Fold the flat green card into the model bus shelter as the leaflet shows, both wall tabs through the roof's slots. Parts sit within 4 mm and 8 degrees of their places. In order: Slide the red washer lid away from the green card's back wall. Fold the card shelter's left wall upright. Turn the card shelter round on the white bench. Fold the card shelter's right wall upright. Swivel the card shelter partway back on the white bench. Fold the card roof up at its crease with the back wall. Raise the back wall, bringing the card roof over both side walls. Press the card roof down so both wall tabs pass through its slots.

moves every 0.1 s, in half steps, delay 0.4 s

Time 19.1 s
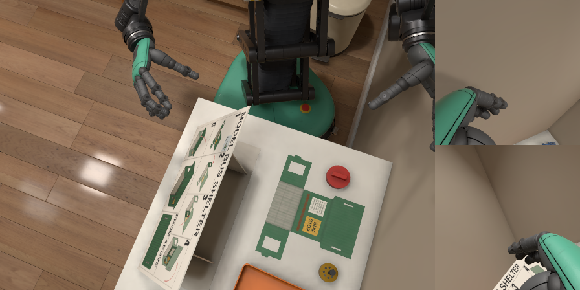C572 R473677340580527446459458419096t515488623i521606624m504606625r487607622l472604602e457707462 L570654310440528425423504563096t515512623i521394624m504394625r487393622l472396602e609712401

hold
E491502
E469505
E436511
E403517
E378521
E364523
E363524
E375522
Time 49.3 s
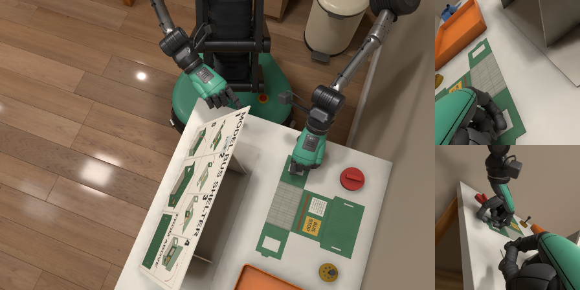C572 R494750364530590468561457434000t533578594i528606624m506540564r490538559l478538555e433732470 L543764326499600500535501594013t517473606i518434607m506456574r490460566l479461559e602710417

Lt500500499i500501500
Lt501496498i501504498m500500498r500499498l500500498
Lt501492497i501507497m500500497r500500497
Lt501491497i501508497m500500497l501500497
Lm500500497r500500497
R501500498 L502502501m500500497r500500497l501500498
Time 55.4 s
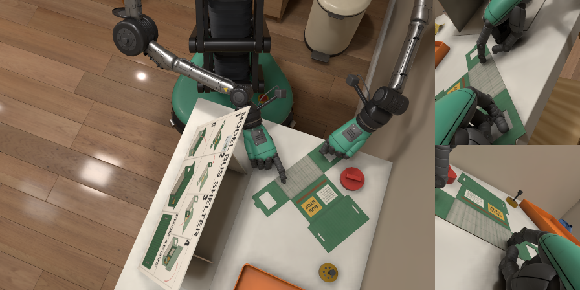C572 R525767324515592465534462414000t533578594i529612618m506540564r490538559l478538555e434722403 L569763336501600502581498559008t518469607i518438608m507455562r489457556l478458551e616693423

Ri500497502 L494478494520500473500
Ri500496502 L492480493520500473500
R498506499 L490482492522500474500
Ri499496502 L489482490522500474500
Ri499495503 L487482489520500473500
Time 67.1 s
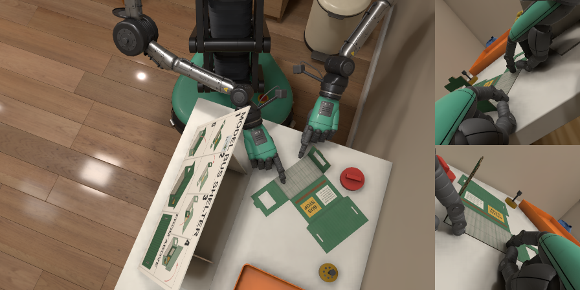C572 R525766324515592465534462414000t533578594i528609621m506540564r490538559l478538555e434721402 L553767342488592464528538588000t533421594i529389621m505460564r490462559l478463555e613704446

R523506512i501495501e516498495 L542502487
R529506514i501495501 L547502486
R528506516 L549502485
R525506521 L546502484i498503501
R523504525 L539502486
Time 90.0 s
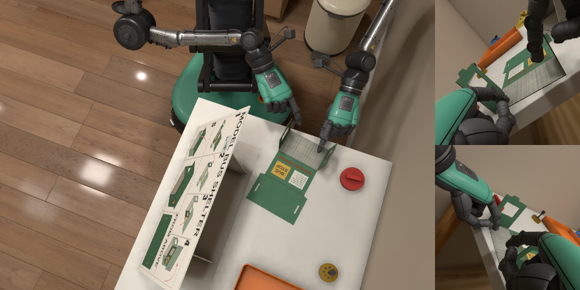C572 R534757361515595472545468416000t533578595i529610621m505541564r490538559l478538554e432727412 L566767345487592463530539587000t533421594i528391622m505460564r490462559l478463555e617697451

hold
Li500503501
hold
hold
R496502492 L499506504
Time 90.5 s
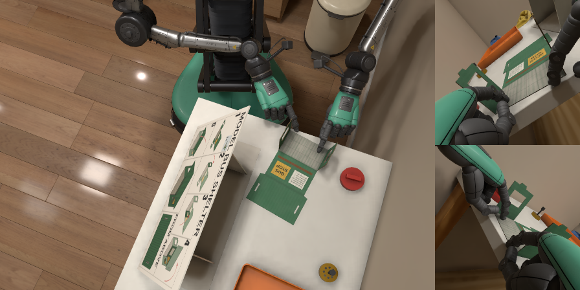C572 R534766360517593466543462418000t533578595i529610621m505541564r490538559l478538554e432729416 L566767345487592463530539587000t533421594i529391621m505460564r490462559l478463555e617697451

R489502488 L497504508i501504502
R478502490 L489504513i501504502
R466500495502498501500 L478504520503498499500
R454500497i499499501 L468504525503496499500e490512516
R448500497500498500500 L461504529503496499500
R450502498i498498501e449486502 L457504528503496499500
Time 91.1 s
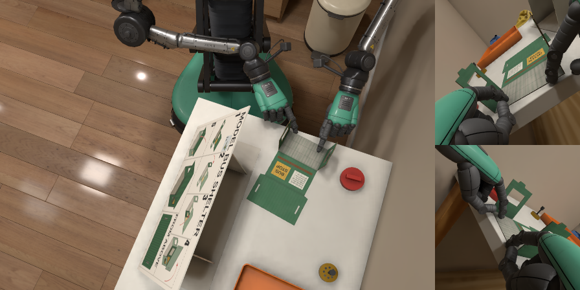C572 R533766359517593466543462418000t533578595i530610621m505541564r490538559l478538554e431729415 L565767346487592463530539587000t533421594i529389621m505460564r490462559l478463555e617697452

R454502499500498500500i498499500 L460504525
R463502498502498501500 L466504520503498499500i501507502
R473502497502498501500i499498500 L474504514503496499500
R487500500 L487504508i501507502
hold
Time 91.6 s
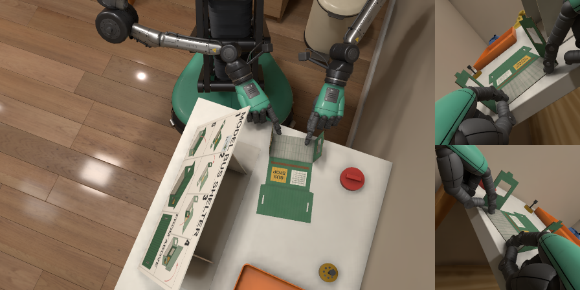C572 R520766358518593467544462419000t533578595i529611621m505541564r490538559l478538554e419726417 L556767352488592463526538588000t533421594i529388621m505460564r490462559l478463555e614701457

Ri500498501 Li501507503
Ri500497501
L499500502
L498484499
Ri500497501 L497464497i501506502
Ri500497502 L498440499505502497500i500502500
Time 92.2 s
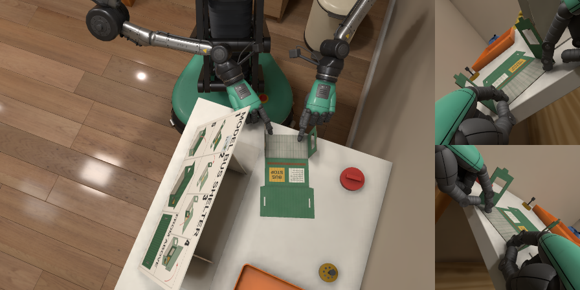C572 R516766358518593467545462419000t533578595i528610621m505541564r490538559l478538554e413724417 L552767355489592463525538589000t533421594i529389621m505460564r490462559l478463555e610705459

L497422503508504496500i499496498
Ri500498501 L496416501511504498500i499495498
L492416491513502498500e543410436
Ri501498501 L490420480514502496500i500498499
Ri501498501 L494426468515500494500
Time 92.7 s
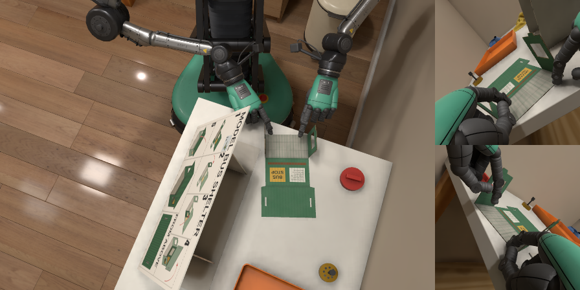C572 R516766358518593467545462419000t533578595i528609622m505541564r490538559l478538554e413724417 L552757355490593466526536590000t533421594i530396623m505460564r490462559l478463555e615699456

L499444460515498494500
Ri501499500 L500460451511500498500e485550470
L496470454509502499500
Ri500499500 L496482473506502500500
hold
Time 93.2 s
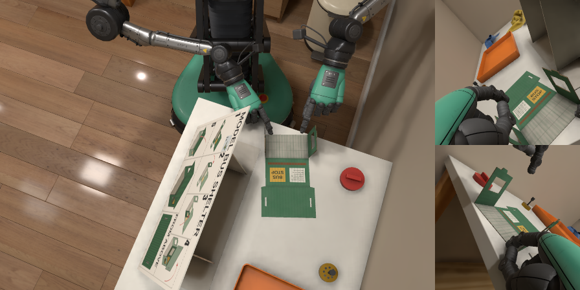C572 R516766358519593467545462419000t533578595i529610622m505541564r490538559l478538554e413724417 L551736350494597477528523593000t533421594i529391621m505460564r490462559l478463555e624678440

L498500499
hold
Ri500498501
Lt500501500
Lt499508509i497500501m500500501
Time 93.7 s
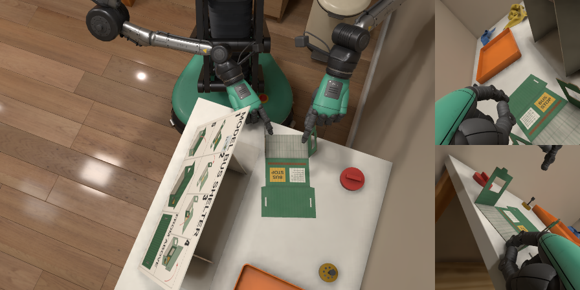C572 R516766358519593467545462419000t533578595i529610621m505541564r490538559l478538554e413724417 L550731343494599484529517594000t533421594i529390621m505460564r490462559l478463555e621687434

Lt497528524i493501502m501499504r500500501
Lt490564531i490505503m501498507r500500502l501499501
Lt486574520m501499506r500499505l501500501
Lt487554506i493503501m500498505l501499504
Lt491529497m500498504
Lt496515496r500500502
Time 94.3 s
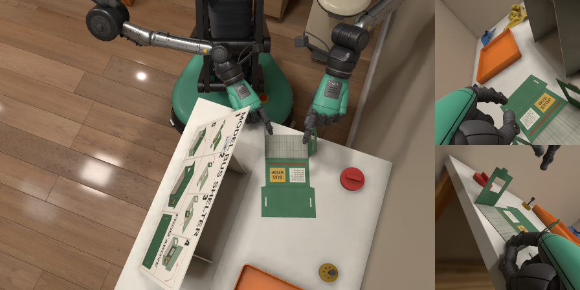C572 R516766358518593467545462419000t533578595i529610622m505541564r490538559l478538554e413724417 L550731343494598483529518594000t531439612i524390622m506459566r490462559l478463555e621688434

Ri500498500 Lt498509497r500499501
L500500494t499499500i500503501r500499502l500499501
L496502467503498497500t499495501
L493504441508498496500t500489502i500507502m500500499r500499500l500499499
Ri500497501 L488506428507500498500t500494500i500504500m500500501r500500501l501500500
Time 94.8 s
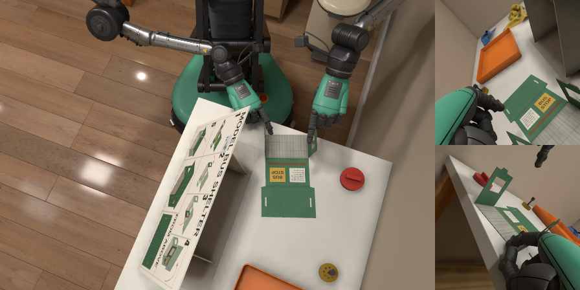C572 R516766358518593467545462419000t533578595i529610621m505541564r490538559l478538554e413724417 L550731343494598483529518594068t516509624i515395624m506457574r490461564l479462559e621688434

R499498497 L488506428507500498500t500496500i500506500
R498486499 L488504430507498498500t500498499i500505499m500500501
R504476501500502500500i500497501 L489504431508498496500t500496500i500503498
R520478503500512500500i500501500 L490506429508498496500t500496499i500502497
R534490505500524500500i500502500 L490508429507498498500t500495496i500506490
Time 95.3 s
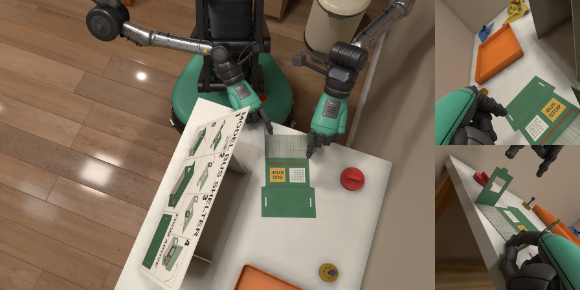C572 R516766358518593467545462419000t533578595i529610621m505541564r490538559l478538554e413724417 L548733330496599488529512595055t515501625i515405627m506457574r490460566l479461559e614698425

R540494507500528500500i500503500 L491512432507498498500t500495493i500505492
R542494508500528500500i500501500 L493516432508498496500t500493489i500504492
R540496507500528500500e574518506 L493522432508498496500t500494491i500503492
R540496505498528499500 L493526432507498498500t500494491i500504492
R542496501497526501500 L496532437507498498500t501494493i501504493
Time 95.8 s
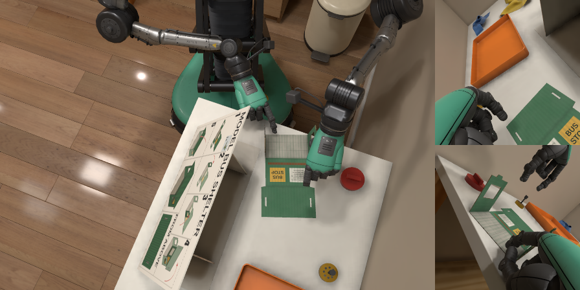C572 R520762359515593466535463414000t533578595i529609622m505541564r490538559l478538554e419727418 L545735311499600496528504596044t515495622i515415620m506456575r490460566l479461560e600705407

R545500498500526500500 L498542444508498496500t501492495i501505497
R547502493500528500500 L497554459507498498500t501496498i501505499
R543502491500524500500e577486484 L498556474504498499500t500495499i500505500
R527500494500514500500e538478462 L500536487t499500500i500501500
Re506478451 L501512496t500497499i501503499m500500498r500499499l500500499
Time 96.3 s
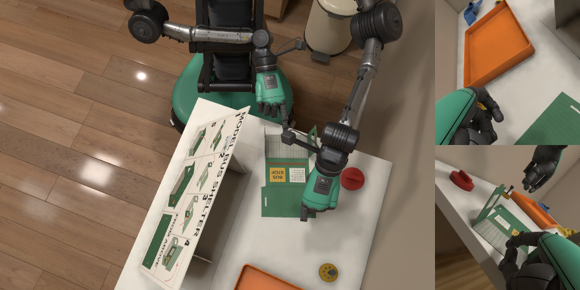C572 R531761359505593463512463408000t533578595i529610622m505541564r490538559l478538554e440732420 L543742294502600505527494596030t516484608i516421608m506456575r490460566l479461560e586703392

R500498500e493478451 Lt501500500i500502500m500500499l499500500
R500498500500500500500e494476454 L502502501t500501500i500502500
R516500495500510500500e527472465 L501524496503500499500m500500501
R534504488500520500500e563476488 L499552491t500495500i500504500
R530502491500516500500 L499544491503500499500t501496500r500500501l501500500
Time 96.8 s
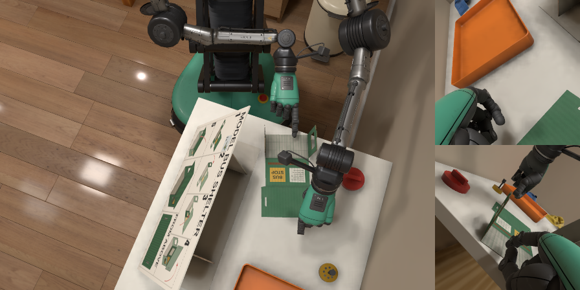C572 R538762358500593463499463407000t533578595i529610622m505541564r490538559l478538554e454728414 L543751289502600508526491596022t516479606i517427607m506456574r490460566l479461559e577703387

R514500496 Lt501496500
R502498501 Lt500499500
L497498501t500498499i501504499m500500499r500500499l500500499
Lt500499500i500501500m499500500r499500500l500500499
Lt500499499i500503499m500500499r500500499
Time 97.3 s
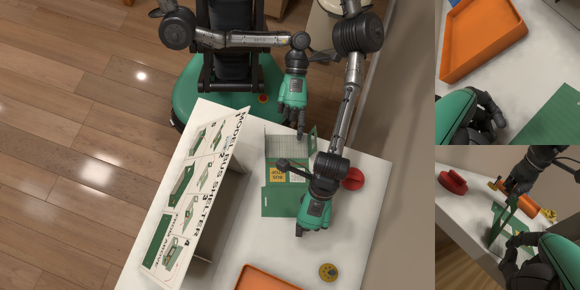C572 R543763356496593463490463408000t533578595i529610622m505541564r490538559l478538554e462722408 L543759287503599511526489596017t517476606i517431608m506456574r490459566l479461560e574703386

R498502499 L502502501t500500501i499499500m500500501r500500501l500500501
R496504499500496500500 L509510499500496500500i500499500
R496508499500494500500 L511518498
R498514499 L506520500
R500518500 L502520501r500500499
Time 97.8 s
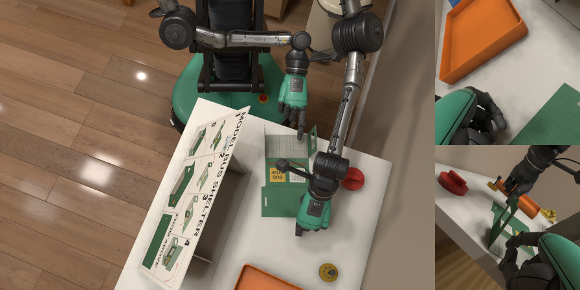C572 R543763356496593463490463408000t533578595i529610622m505540564r490538559l478538554e463722408 L543759287503599510526489596014t517474606i517434607m506457574r490460566l479461559e574703386

R500516500 L499518502
R502512501 L499512502
L499510504
Li499499502
R498504499
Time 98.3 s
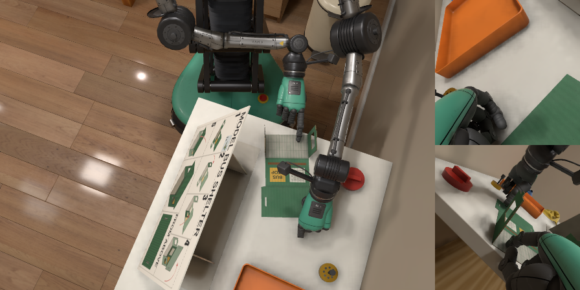C572 R543766356497593463492463408000t533578595i529610622m505541564r490538559l478538554e461723408 L544763287503599510524489597014t517474607i517433607m506457575r490459566l479461560e573704386

Ri500497501
Li499498502
R501504498i500496501 L501508504
R501506498 L501506511i499498503
R500508500i500495502 L501504517
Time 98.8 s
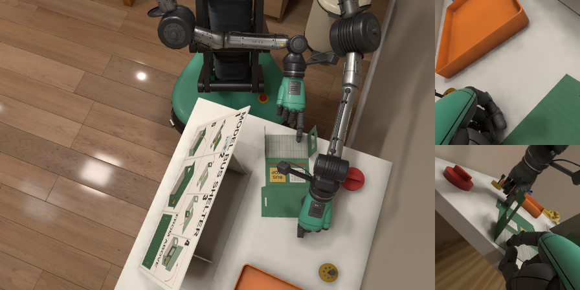C572 R543767356497592462492462408000t533578595i529612621m505541564r490538559l478538554e462723409 L544763287503600509524490597014t517474607i517434607m506457575r490460566l479461560e573704386

L502504520
L503502516i500500501
R499506497i500493503 L501490509
Ri500492503 L501474504i500501500
L501456504
R498506499i500492503 L501450509i501503498
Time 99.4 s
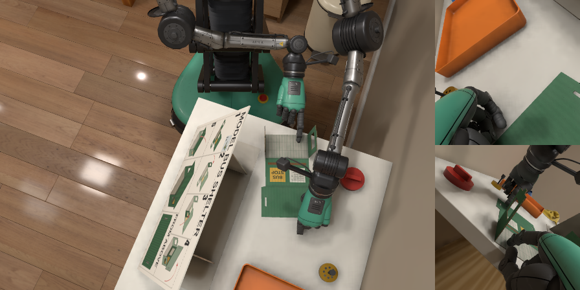C572 R543767356497592461492461408000t533578595i529613620m505541564r490538559l478538554e462723409 L544763289503600509524490597015t517474607i517431609m506457575r490460566l479461560e575706388

Ri500492503 L502454513i501504498
Ri500491503 L502460513i501505498
L501464515i501505498
L500466519500498500500i501505498
L501466523500496500500i501505498e526496511
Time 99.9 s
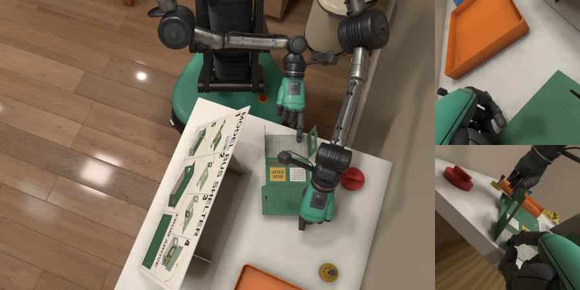C572 R543767356497592461492461408000t533578595i529612621m505541564r490538559l478538554e462723409 L544755291503599510524490597016t517474607i516429610m506457575r490460566l479461560e579705389

Ri499491503 L501470522500494500500e522494510
L500484513
hold
Li499500500
hold
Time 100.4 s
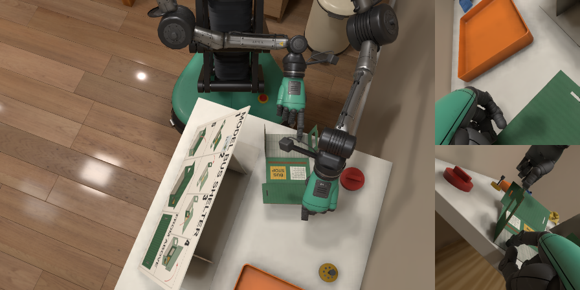C572 R543767356497592461492461408000t533578595i529611621m505541564r490538559l478538554e462723409 L544744296503599510522490597014t517474607i518433607m506457575r490460566l479461560e584704391

hold
hold
Ri499491503 L499484515500498500500t501498499
R498506499 L499468529500496500500t500498499i500501500m500500499l500500499
L499470535499492502500t501495498i501504499m500500498r500500498l500500498
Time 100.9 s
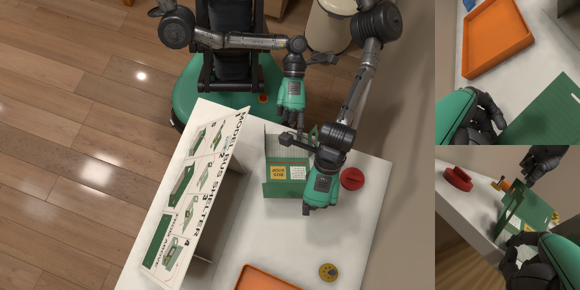C572 R543767356497592461492461408000t533578595i529610621m505541564r490538559l478538554e462723409 L544742298503599510521490597014t517474607i517434607m506457575r490460566l479461560e585703392

L499478534497488501500t500494498i501506498m500500497r500500497l501500497
L498478537493486502500t500493497i501507497m500500497r500500497
L500472544487486502500t500497499i500504499m500500497r500500497l501499497
L500470551483490501500t500497499i500503499m500500497r500500497
L501470553480494502500t500500501i500501500m500500497r500500497l500500498
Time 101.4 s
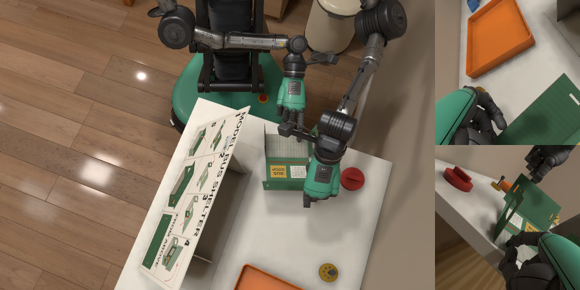C572 R543767356497592461492461408000t533578595i529610621m505541564r490538559l478538554e462723409 L544738303502600509517490598011t517472606i518435607m506457574r490460565l478461559e589704395

L502476556477498501500t500499500i500501499m500500497r500500497l500500498
L504482558474500502500i500501499m500500497l500500498
L504490558474500502500t501495499i501507499m500500497r500499497l500499498
L503496554474500502500t501494498m500500497l500499498
L502500545478500501500t501494498m500499498r499499498e536484556
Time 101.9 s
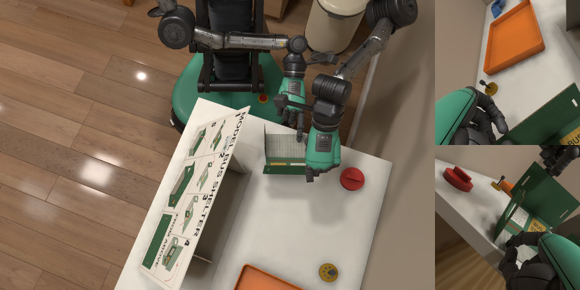C572 R543767356497592461492461408000t533578595i529610621m505541564r490538559l478538554e462723409 L544730315500600496507504600001t518465604i519441605m506457569r490460560l479460555e598706405

Ri498492503 L500502538483500501500t500495499i500504499m500499498r499499499l500499499e529482546
L500506525487500502500t500495499i501504499m500499499l500499499e518488534
L499508515489500501500i501505498m500499499r500498499
L499514496494500500500t500494498i501506498
L499522478496500501500i501507497
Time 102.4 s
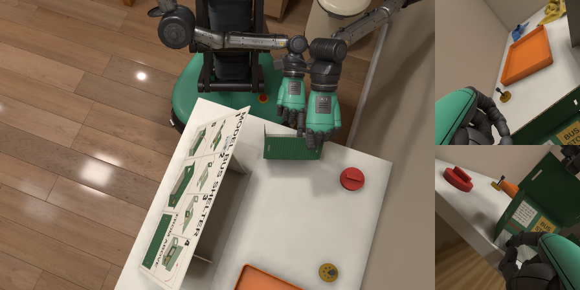C572 R543767356497592461492461408000t533578595i529610621m505541564r490538559l478538554e462723409 L545727329499596472507528596000t518460603i519446605m506456564r490459557l479459552e610704423

Ri500492502 L499534470496500501500t501493497
L499540470496500501500t501492496
L501542473494500500500i501507496
L499542478492500499500
L500532487
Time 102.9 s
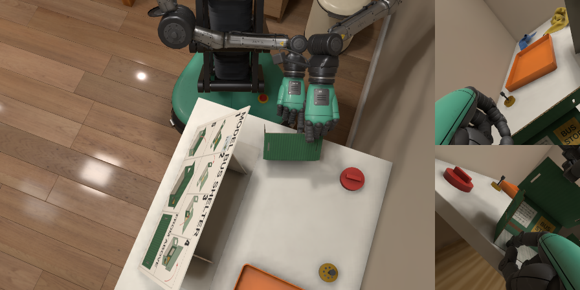C572 R543767356497592461492461408000t533578595i528610622m505541564r490538559l478538554e462723409 L544730331498593463506537593000t518460605i519447606m506455562r490457556l478458551e611704428

Ri499492503 L500518494t501494497i501506497
L501502498508504501500t500498499i500502499
L501488503519508500500t500501500i500499500
L502482501520510498500
L503486499518512498500m500500501r500501501l500500501
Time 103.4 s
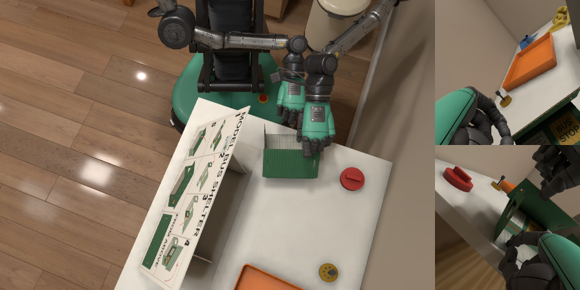C572 R543767356497592461492461408000t533578595i529610621m505540564r490538559l478538554e462723409 L544740324498591458506542591000t518459605i519447606m506455562r490457556l478458551e607710428

L501488498518512498500t500505500i499496500m500502503r500502502l500502502
L501486498516512497500t500503500m500500502
L503488497516512497500t500505501i499495501m500500502r500501504l501501504
L503492497516514497500m500500502r500501504
L501492498516514497500t500505501i500496501m500501507l501501503
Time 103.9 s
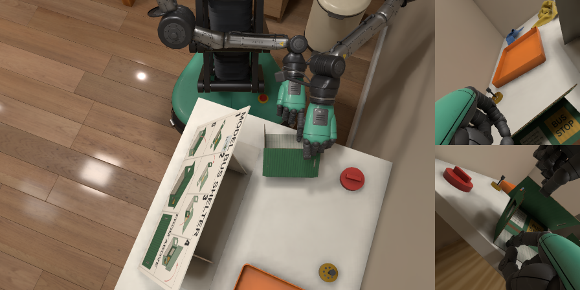C572 R543767356497592461492461408000t533578595i529610621m505541564r490538559l478538554e462723409 L544739325496596471513530595000t518460605i519446607m506455563r490457556l478458551e609705424

L501492496516514497500i500497500m500501507r500501503l500501504
L502494494514514496500t500504500i500497500m500500506r500501503l500501503
L503496492512516496500i499498500r500500502
L503496492512516496500t500503500i499497500r500500502l501500501
L503496491509518497500t500503500m500500501r500500502
